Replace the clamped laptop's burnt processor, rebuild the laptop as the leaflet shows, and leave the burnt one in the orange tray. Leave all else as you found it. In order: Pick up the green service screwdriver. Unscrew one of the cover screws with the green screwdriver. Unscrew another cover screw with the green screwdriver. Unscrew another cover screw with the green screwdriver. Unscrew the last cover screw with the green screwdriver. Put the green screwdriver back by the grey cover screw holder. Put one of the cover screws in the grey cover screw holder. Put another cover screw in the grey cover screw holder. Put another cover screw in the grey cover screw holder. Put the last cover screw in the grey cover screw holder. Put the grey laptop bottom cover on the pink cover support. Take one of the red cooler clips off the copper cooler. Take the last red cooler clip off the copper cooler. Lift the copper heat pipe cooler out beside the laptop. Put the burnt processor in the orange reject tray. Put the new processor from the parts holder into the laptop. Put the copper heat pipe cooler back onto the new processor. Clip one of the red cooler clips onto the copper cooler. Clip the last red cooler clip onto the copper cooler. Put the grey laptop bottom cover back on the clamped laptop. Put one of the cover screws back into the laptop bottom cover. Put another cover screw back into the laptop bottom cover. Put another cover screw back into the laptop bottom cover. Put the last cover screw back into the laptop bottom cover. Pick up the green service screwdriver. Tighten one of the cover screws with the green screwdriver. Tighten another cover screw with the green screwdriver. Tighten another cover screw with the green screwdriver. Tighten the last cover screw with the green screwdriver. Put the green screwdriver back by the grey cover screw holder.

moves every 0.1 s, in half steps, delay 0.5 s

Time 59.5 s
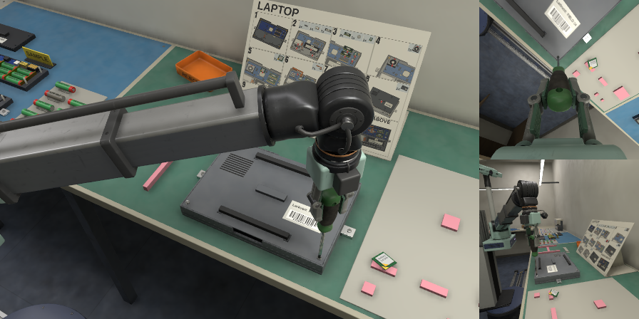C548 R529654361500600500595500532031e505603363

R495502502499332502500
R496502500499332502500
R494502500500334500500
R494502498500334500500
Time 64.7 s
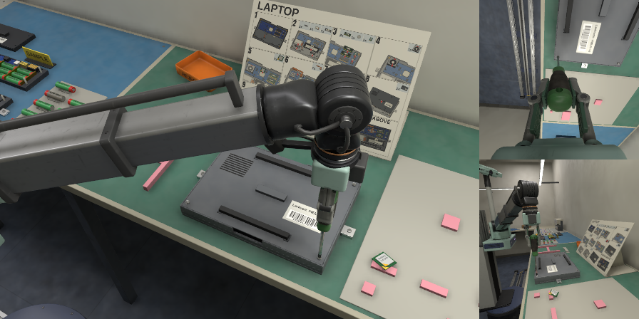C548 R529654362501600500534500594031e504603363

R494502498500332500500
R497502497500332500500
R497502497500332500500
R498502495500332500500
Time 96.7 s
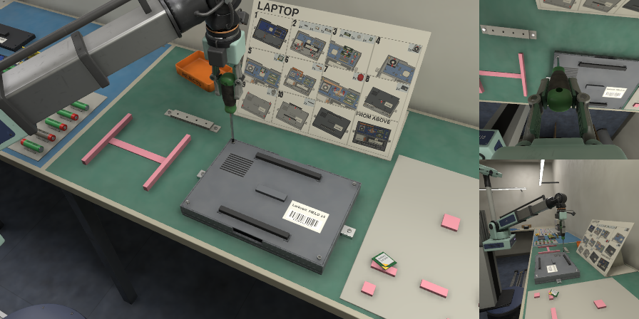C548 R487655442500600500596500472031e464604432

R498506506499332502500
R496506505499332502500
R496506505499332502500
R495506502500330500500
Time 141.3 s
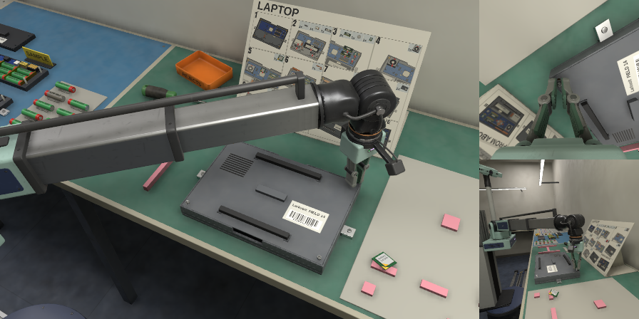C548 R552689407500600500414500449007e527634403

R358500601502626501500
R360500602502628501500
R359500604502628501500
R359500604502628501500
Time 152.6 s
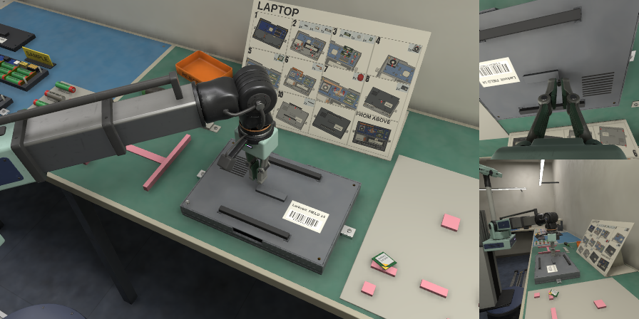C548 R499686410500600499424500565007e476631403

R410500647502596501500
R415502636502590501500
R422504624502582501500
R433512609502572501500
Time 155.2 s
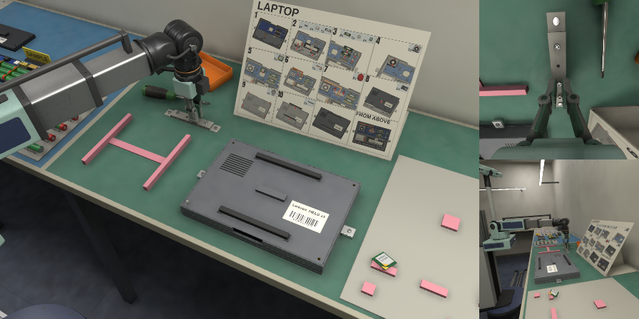C548 R461699471500600500548500588007e441642457

hold
hold
hold
hold
R501472492500506500500
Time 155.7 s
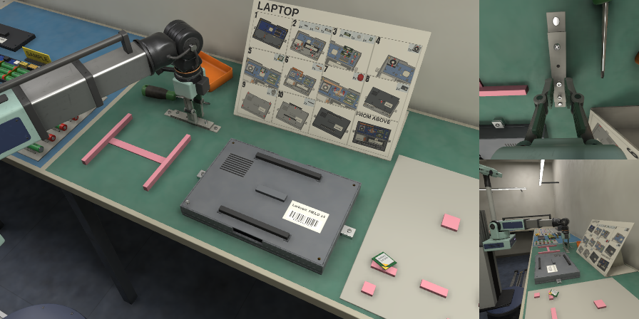C548 R461699471500600500548500588015e441642457

R501446483500514500500
R501438468500528500500
R500448452500540500500
R501468440500552500500
R500482428500562500500
R501490405500582500500
R501494379500604500500
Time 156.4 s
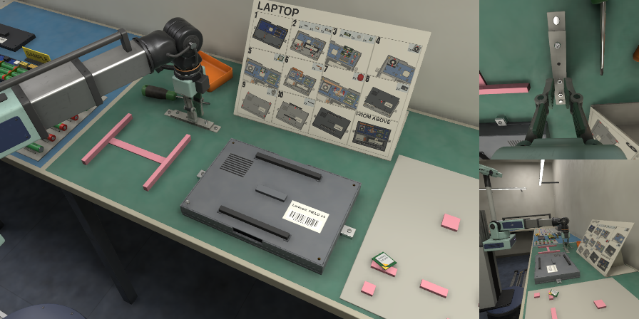C548 R461696470500600500550500586015e441639456

R500496355500624500500
R500496340500638500500
R499496331498646499500
R500496329498648499500
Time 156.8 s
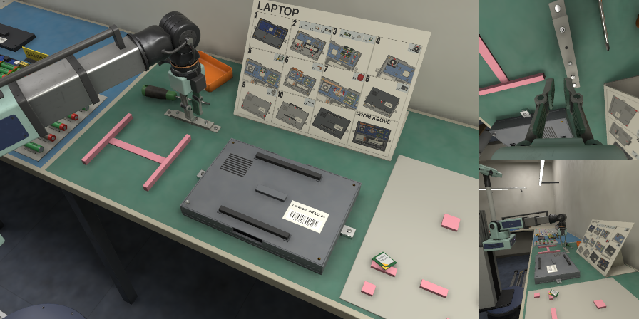C548 R461689462500600500570500572015e441634449

R501498331498646499500
R500498340498640499500
R500498361500622500500
R500500387500600500500
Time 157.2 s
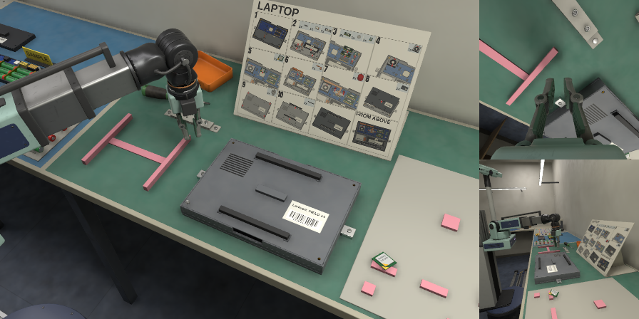C548 R462688442500600501598500519015e440633430

R500512418498574499500
R501522440497554501500
R500530463497534501500
R500528480
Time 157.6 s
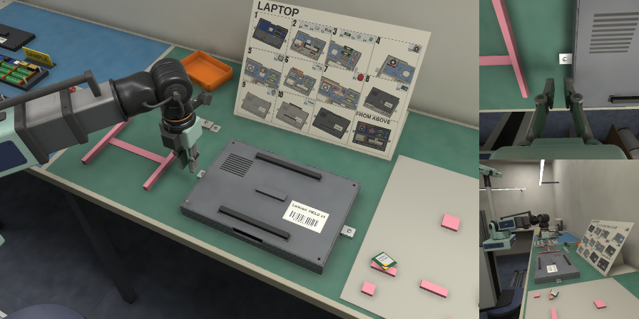C548 R462687416500600500583500444015e438633408

R499522493
R501512498500502500484
hold
hold
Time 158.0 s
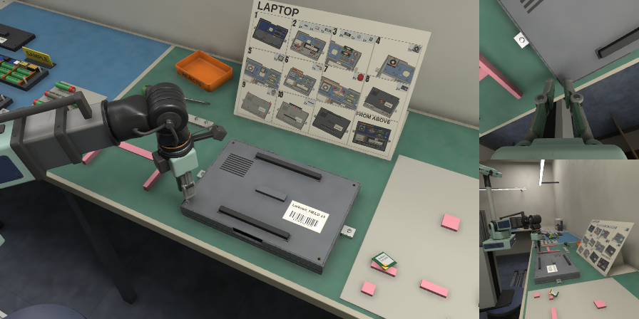C548 R462689400500600500549500413015e437634395

hold
hold
hold
hold
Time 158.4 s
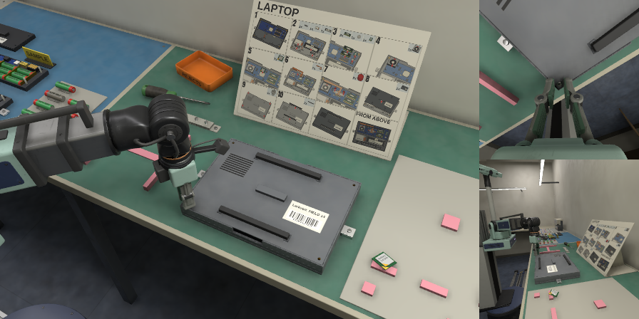C548 R462692398500600500542500409015e437637393

hold
R500500500501450498500
R500500500501400498500
R500500500501360498500
R500500500500344500500
R500500500500336500500
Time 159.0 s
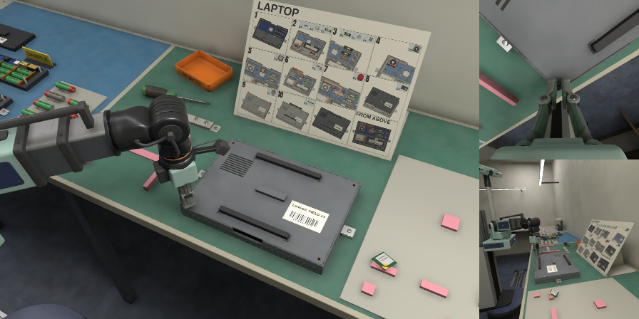C548 R462693398500600500542500409007e437637393

R500500500500334500500
R500500500500334500500
R500500500500334500500
R500500500500334500500
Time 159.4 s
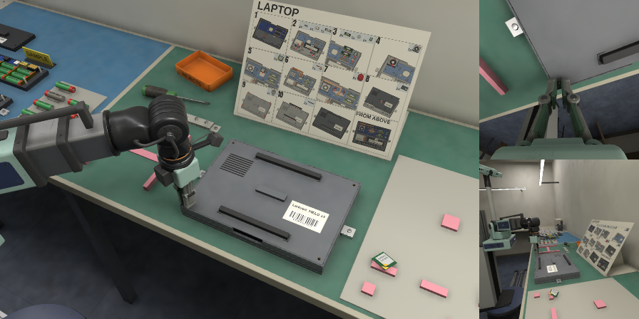C548 R462693398500600500573500432007e437637393

R498500499500334500500
R498500499500334500500
R498500499500332500500
R500500500500332500500
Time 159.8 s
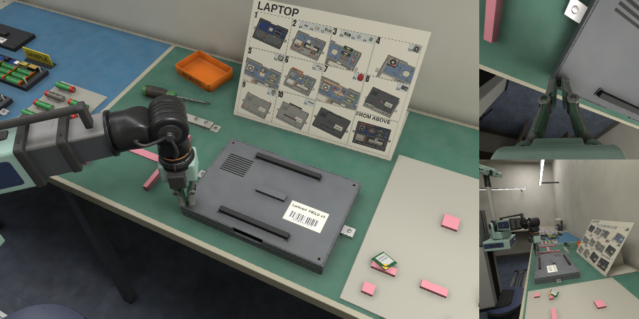C548 R462693398500600500599500512007e437637393

R500500500500332500500
R500500500500334500500
R500500500500334500500
R500500500500334500500
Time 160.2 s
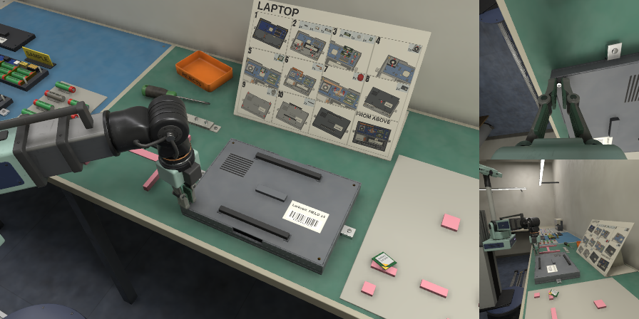C548 R462693398500600500554500584007e437637393

R500500500500334500500
R500500500500334500500
R500498500500334500500
R500496500500334500500
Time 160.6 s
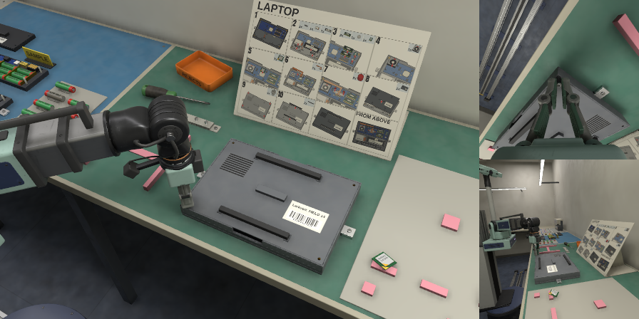C548 R462693398500600500468500595007e437637393

R500494500500342500500
R500496500500382500500
R500498500500430500500
hold
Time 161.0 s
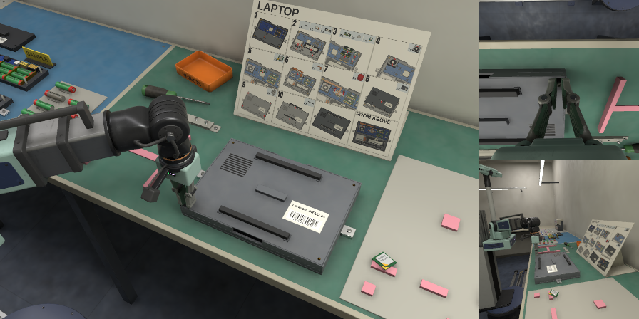C548 R462693398500600500411500545007e437637393

hold
hold
hold
R500478504500506500500
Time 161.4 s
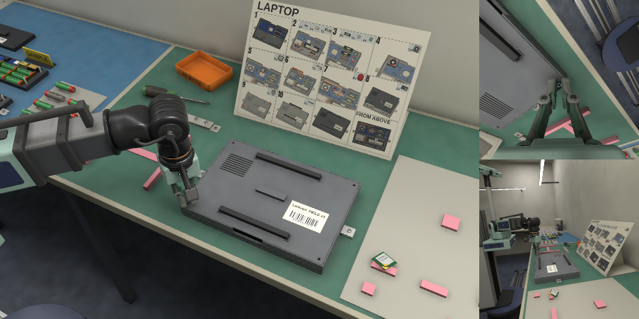C548 R462692398500600500408499461007e437637393

R498460514500514500500
R497458533500532500500
R495472554500552500500
R493488584500582500500
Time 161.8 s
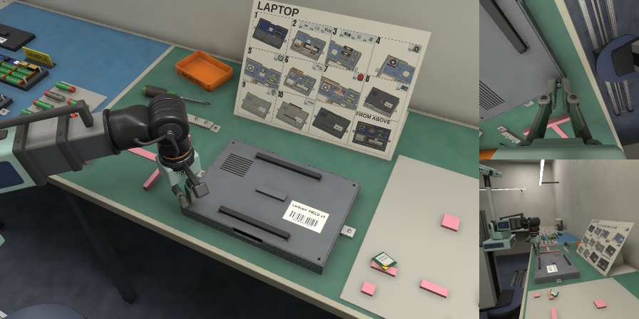C548 R462692398500600500418499443007e437637393

R490496606500608500500
R488498627500626500500
R486500637500636500500
R486500642501642498500
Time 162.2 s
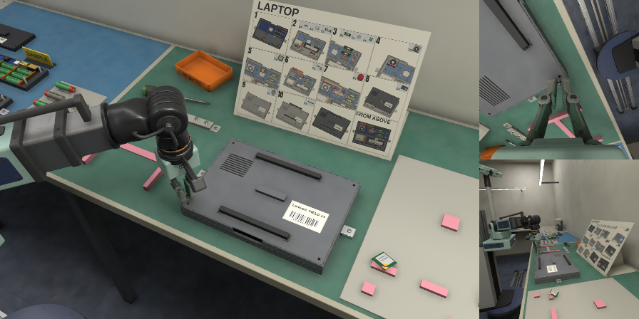C548 R461687400500600500414500448007e437633395

R485500644501644498500
R487500644503646499500
R487500644502646501500
R487500640502644501500
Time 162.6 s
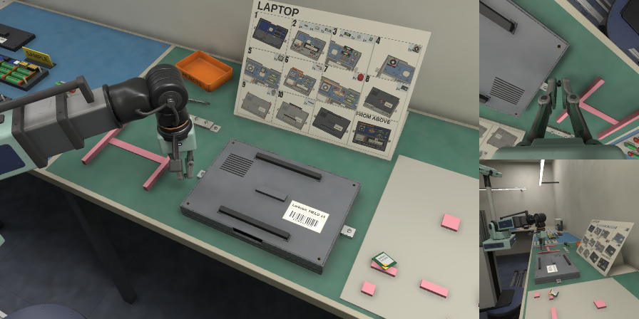C548 R460686414500600499400500496007e437632407

R487500635502638501500
R487502618502622501500
R489502599502600501500
R494504578500580500500
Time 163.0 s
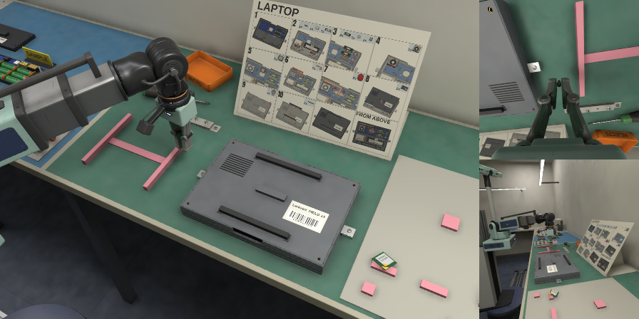C548 R458686433500600499418501558007e436632426

R495506563500564500500
R494512556500556500500
R495520552501552498500
R495536543501544498500
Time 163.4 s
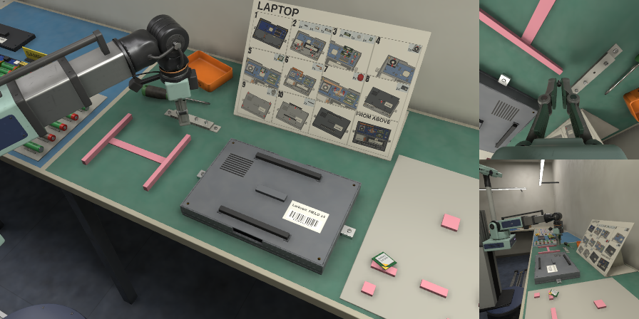C548 R456686455500600499480500598007e436631444

R497552533500534500500
R499550519502522501500
R498536510
R498516504
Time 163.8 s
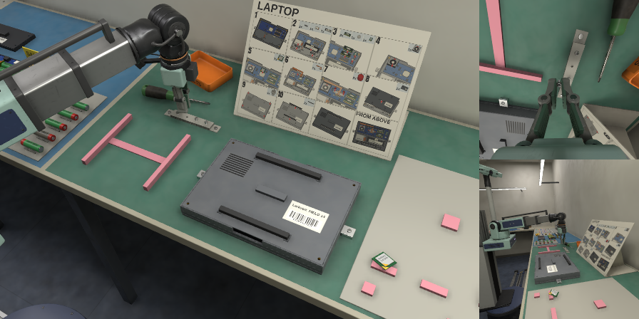C548 R455687468499600500524501597007e435632454

hold
hold
hold
R500508500
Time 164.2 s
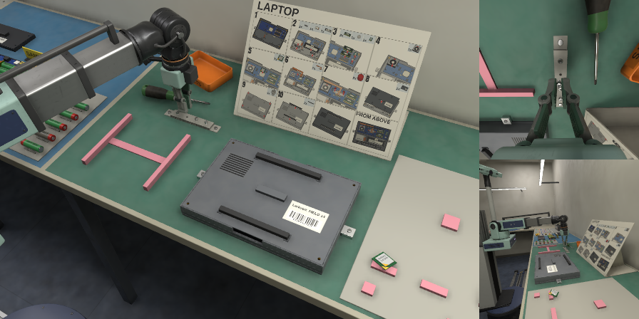C548 R455693474500600500546500589007e435638459

R500516500
R502520501
R500518500
R500512500
hold
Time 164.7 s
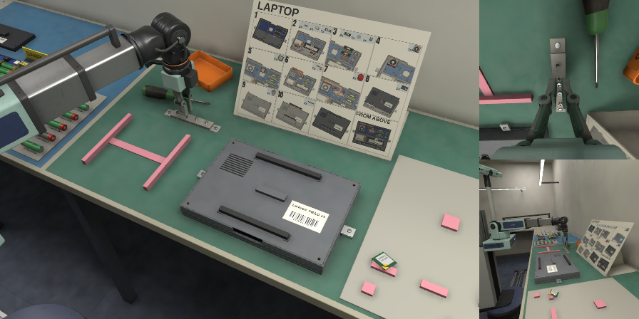C548 R454695475500600501548500588007e435639459

hold
hold
R500500500500500500510
R500500500500500500508
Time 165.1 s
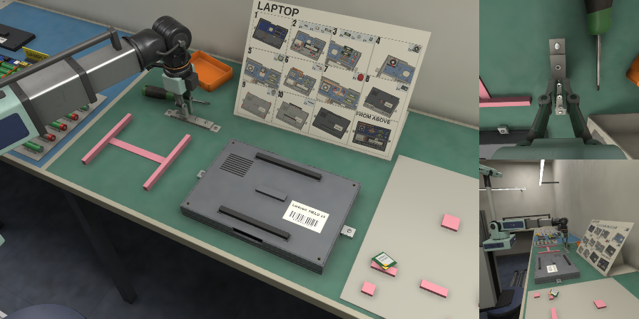C548 R454698475500600501548500588007e435642459

hold
hold
hold
hold
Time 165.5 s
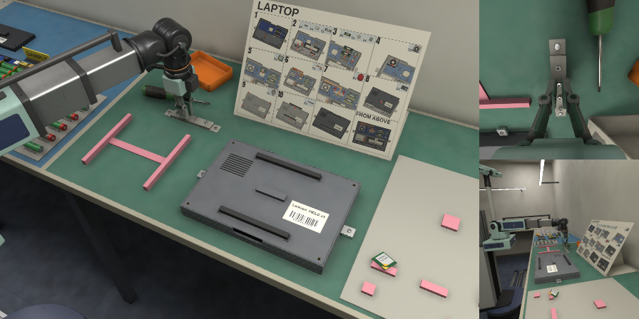C548 R454699475500600501548500588007e435642459

R508470490
R519442475
R544436441
R567450407498500499514
R587472380
R595486366
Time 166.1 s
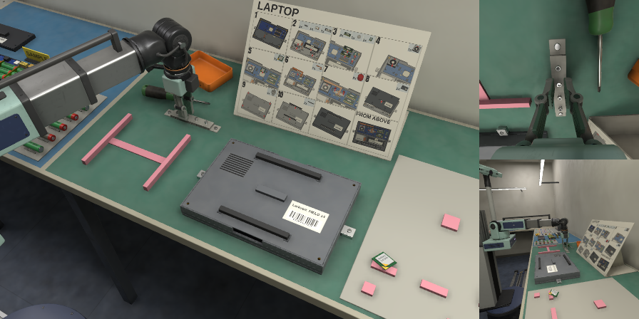C548 R454699475500600501548500588015e435642459

R599494362
R600496360
R601498358
R601498358
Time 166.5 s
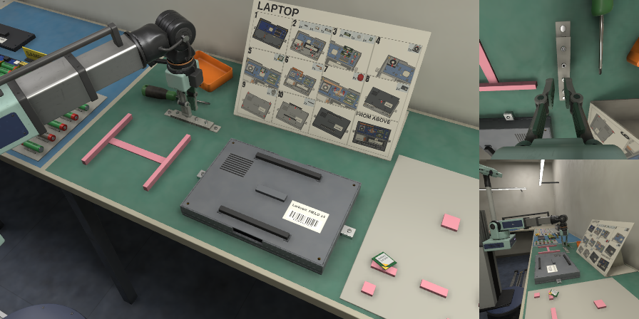C548 R460691468500600501548500588015e440635453

R601498358
R602498360
R602498360
R598502363
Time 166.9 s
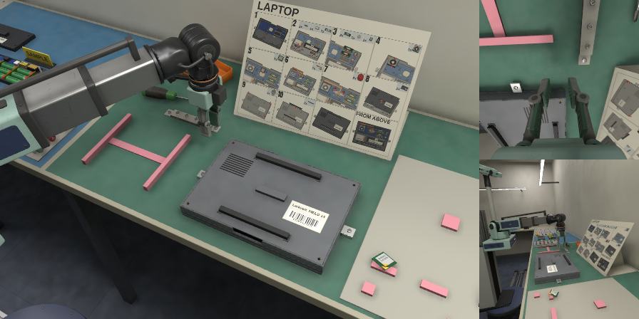C548 R473689450500600500548500588029e453634436

R585512380
R568524405
R543530440
R522530468
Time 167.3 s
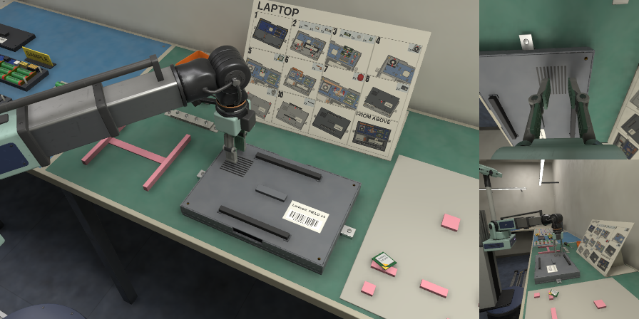C548 R490688425500600500548500588029e467633418

R507520488
R502512496500498500470
hold
hold
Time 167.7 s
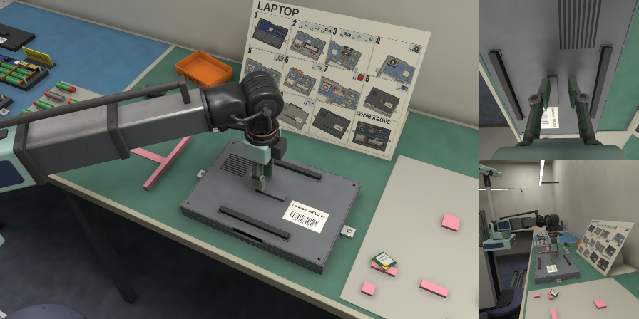C548 R503689408500600500548500588029e480634401

hold
hold
hold
hold
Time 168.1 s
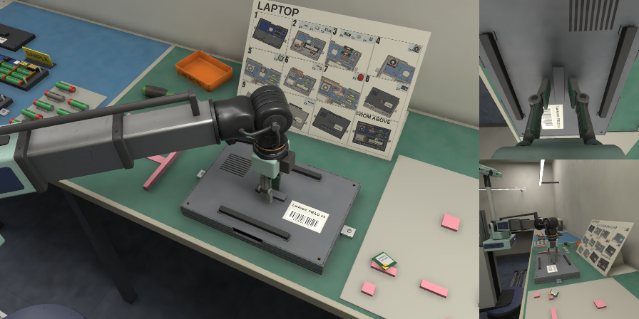C548 R507693402500600500548500588029e483637398

hold
R500490500
R494478504
R466470518
